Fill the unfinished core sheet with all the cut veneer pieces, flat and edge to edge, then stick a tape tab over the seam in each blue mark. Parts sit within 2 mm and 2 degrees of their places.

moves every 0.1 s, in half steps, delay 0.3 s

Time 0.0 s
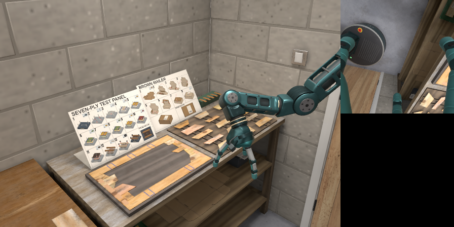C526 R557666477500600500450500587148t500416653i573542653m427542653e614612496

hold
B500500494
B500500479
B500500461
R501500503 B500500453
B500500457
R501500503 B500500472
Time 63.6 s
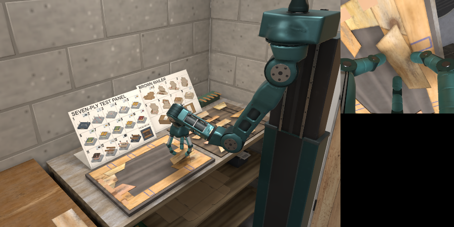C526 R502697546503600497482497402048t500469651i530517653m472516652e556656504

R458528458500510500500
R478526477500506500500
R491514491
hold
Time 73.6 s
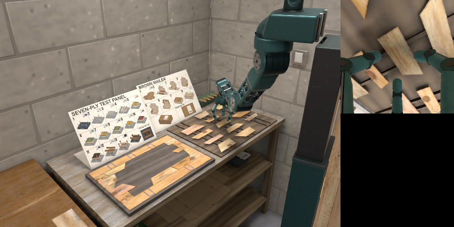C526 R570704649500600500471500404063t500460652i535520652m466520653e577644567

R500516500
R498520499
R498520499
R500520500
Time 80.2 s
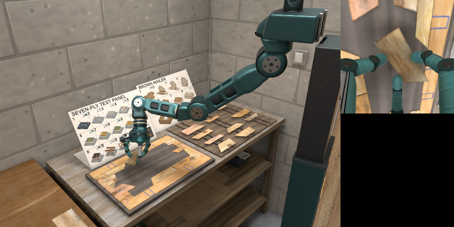C526 R454693529484599502483495598047t500471651i531518652m474515652e525635529

R522530422494540481500
R520530447497528485500
R518528473497516489500
R511516492
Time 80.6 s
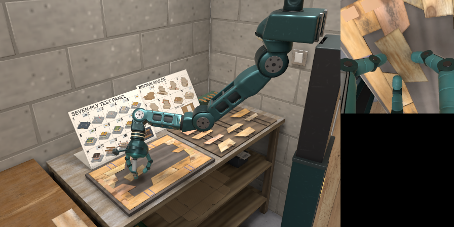C526 R458699507496600497517503599047t500471651i531518652m474515652e528640519

hold
R500500500
hold
hold
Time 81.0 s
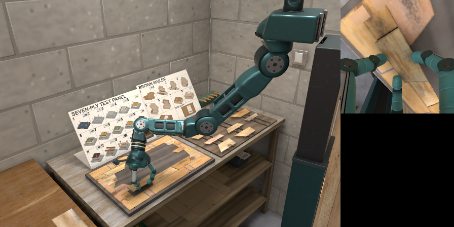C526 R461704499504600495531503595047t500471651i531518652m474515652e530642516

R502506501
R504512502
R502516501500502500500
R500516500
R500514500
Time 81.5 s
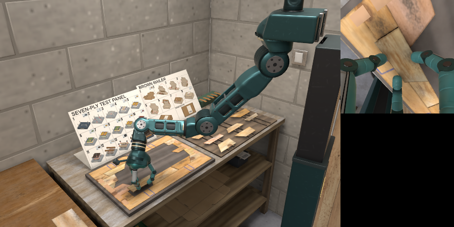C526 R462704499504600495531504595047t500471651i531518652m474515652e530643516

R500510500
hold
hold
Rt500498500i496498499m501500500
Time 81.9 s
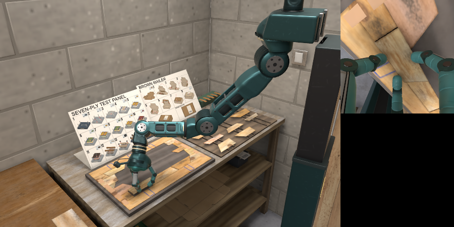C526 R462708499504600495532504595047t500471651i531518652m474515652e530643516

Rt500493501i501500500m495503501
Rt500489501i504502500m492505501
Ri505503500m492505501
Rm495503500
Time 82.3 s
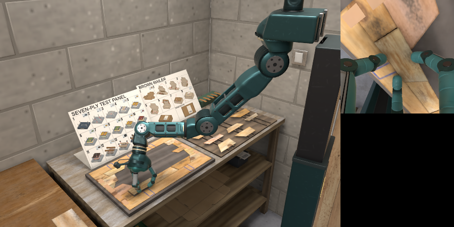C526 R462708499504600495532504595048t500468652i530517652m473516652e530643516

hold
hold
hold
R500502500
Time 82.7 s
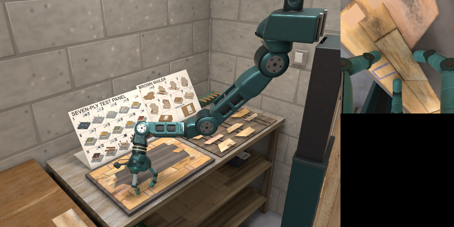C526 R462708499504600495532504595064t500460652i535520652m465520652e530643516

R500506500
R502504496
R505500494
R508500493
R508500493
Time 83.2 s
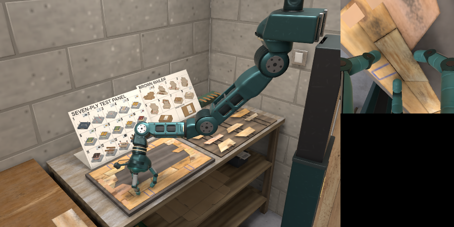C526 R462709499504600495532504595064t500460652i535520652m465520652e530643515

hold
hold
R497500501
R495498504
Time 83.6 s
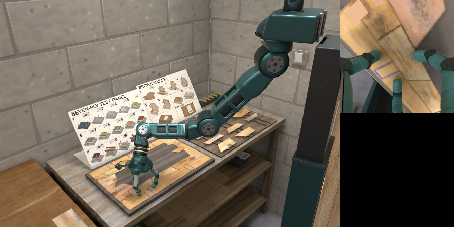C526 R463709498504600495532504595065t500460652i536521652m465520652e532644515

R495492504
R498484504
R499474502
R500466500
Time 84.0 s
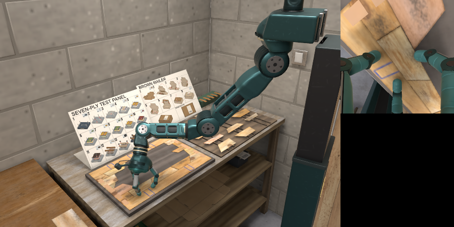C526 R463709498504600495532503595064t500460652i535520652m465520652e532644515

R500464500
R500470500
R500478500
R500486500
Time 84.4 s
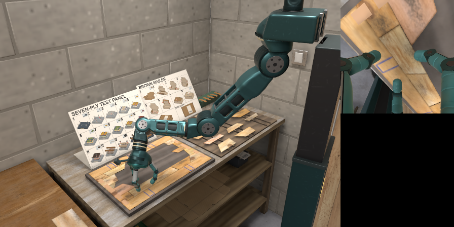C526 R463702498504600495532504595064t500460652i535520652m465520652e532644515

hold
R500498500
hold
hold
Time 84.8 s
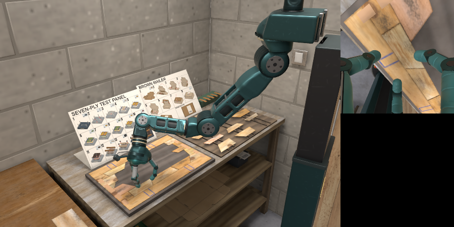C526 R463699498504600495532504595064t500460652i535520652m465520652e532644515

R490496506502494505500t500497500i502501500m497502500
R481490515502488514500t500492500i507504500m493504500
R475486535503474520500t500492500
R476482555506460523500
R476478573510450525500
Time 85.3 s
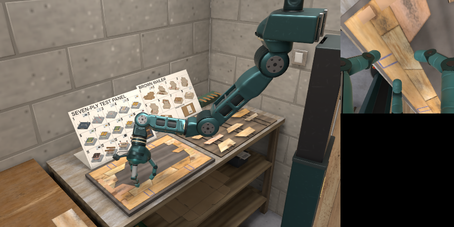C526 R460697500499600496527504596070t500457652i537522652m463522652e531643516

R482478583514448525500
R485480591519448523500
R490484594523448521500
R491488597525450517500
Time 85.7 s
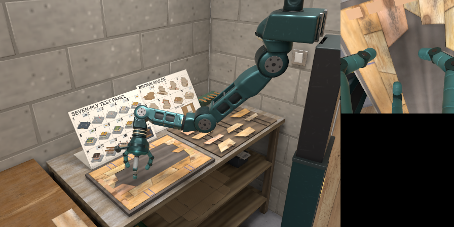C526 R455693514482598499493499600080t500452652i542524652m458524652e529641522

R492488599526454515500
R495490601528456515500
R497490602531458514500
R500490601532460512500
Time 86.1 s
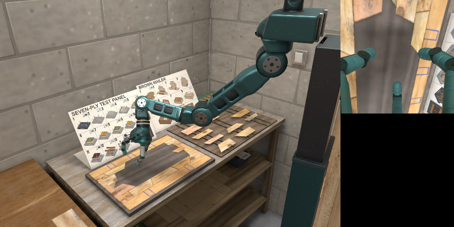C526 R453690533468595506462482591080t500452652i542524652m458524652e528639528

R503490603534460508500
R515492602533462501500
R527496601531462496500
R537498600531462491500
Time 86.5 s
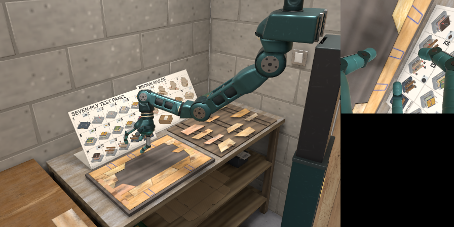C526 R452688558455588515437456565080t500452652i542524652m458524652e528636536

R545500597531462487500
R553502590527462482500
R561504583523464478500
R568506578518462473500
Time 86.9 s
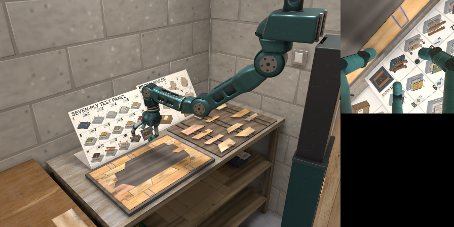C526 R458687578454586521422449537080t500452652i542524652m458524652e529635542

R573510573515460472500
R574510570513458471500
R578510567513458471500
R576510566510456471500
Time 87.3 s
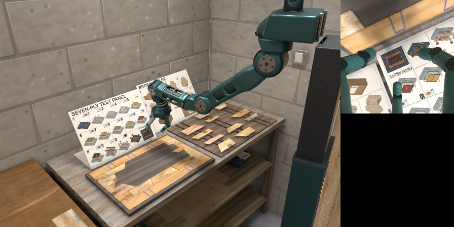C526 R474689598464591522407463501080t500452652i542524652m458524652e534634549

R575512563506452471500
R575512563504448471500
R575512561503448472500
R573516555501446476500
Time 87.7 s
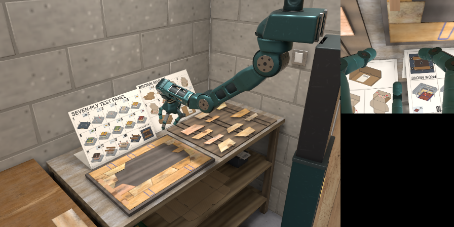C526 R491691612477596518407483467080t500452652i542524652m458524652e539636554

R570520552498442477500
R567522548497440480500
R565524544495440484500
R559526535494442486500
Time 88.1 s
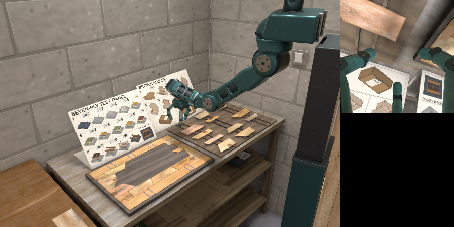C526 R507695625490599510427499432080t500452652i542524652m458524652e545638558

R550528526493448487500
R535528516495462493500
R522526505496478495500
R510518498
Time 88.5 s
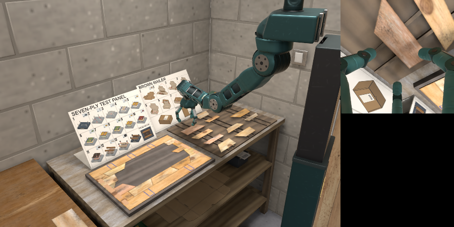C526 R519700632497600503458502409080t500452652i542524652m458524652e551640561

hold
hold
R500500500500500500500
hold
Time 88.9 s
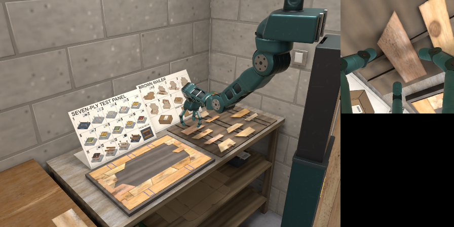C526 R523704633500600500471500404080t500452652i542524652m458524652e555641561

R500500500
R498506499
R498514499
R498520499
R498522499
R500520500
